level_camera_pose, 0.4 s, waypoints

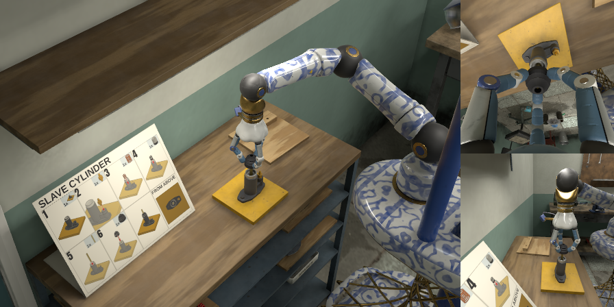R 62 1220 1329, 0 100 -6, 100 0 -8, 34, tips 0 -24 147, 23 13 147, -22 13 146. Camera 1381, 0 67 74, 100 0 0
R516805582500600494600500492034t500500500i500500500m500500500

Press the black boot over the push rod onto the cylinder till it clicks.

R516813583500600494600500492020t500506498i491495497m507495497
